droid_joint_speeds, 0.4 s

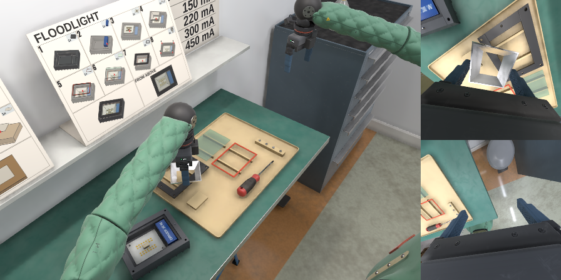R joints 106 59 -85 98 -79 107 -140, 759 -410 235, 0 0 -100, 0 -100 0, 110. L joints 95 45 -84 110 96 -97 119, 728 163 98, 1 0 -100, 81 -59 0, 87. Torso joints 455. Camera 150 557 863, 56 -48 -68, -67 -75 -2

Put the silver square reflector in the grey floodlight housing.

[0.00, 0.00, 0.00, -0.01, 0.00, 0.01, 0.00, 0.00, 0.05, 0.53, -0.02, 0.27, 0.05, -0.01, 0.33, 0.23, -0.006]
